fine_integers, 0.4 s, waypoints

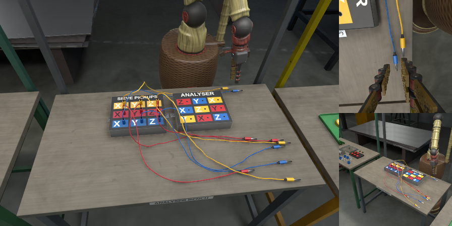R 326 187 99, 0 17 -99, -100 3 0, 24. Base. Camera 1162 -269 809, -66 10 -75, 11 99 3
32634,18747,9860,-21047,21601,1858,2392,0,0,0

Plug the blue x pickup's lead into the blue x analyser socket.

32470,18842,9399,-21244,21394,1829,2391,0,23,1
